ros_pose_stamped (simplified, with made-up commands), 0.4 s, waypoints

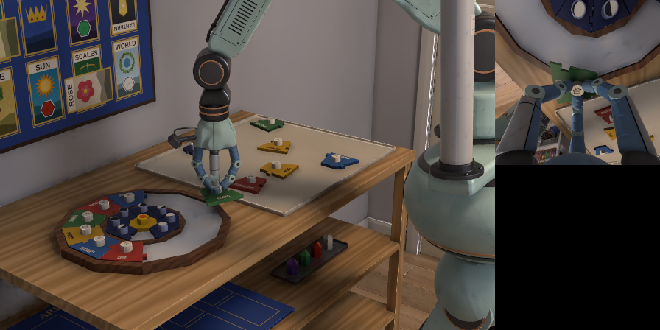R 415 269 77, 0 -1 -100, 61 -79 1, 16, tips 0 -17 146, 14 8 145, -13 8 145. Base. Camera -548 1356 707, 58 -72 -37, -78 -62 -1
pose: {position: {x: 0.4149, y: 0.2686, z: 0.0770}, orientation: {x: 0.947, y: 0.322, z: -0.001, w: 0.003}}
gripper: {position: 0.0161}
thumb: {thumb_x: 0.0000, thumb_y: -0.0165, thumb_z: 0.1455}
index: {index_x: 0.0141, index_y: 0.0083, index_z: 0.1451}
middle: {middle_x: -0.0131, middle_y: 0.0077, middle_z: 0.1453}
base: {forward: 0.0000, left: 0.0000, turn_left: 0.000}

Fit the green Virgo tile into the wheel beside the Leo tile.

pose: {position: {x: 0.4008, y: 0.4089, z: 0.0767}, orientation: {x: 0.961, y: 0.276, z: -0.001, w: 0.002}}
gripper: {position: 0.0011}
thumb: {thumb_x: 0.0000, thumb_y: -0.0053, thumb_z: 0.1404}
index: {index_x: 0.0005, index_y: 0.0005, index_z: 0.1379}
middle: {middle_x: 0.0017, middle_y: -0.0011, middle_z: 0.1368}
base: {forward: 0.0000, left: 0.0001, turn_left: 0.000}
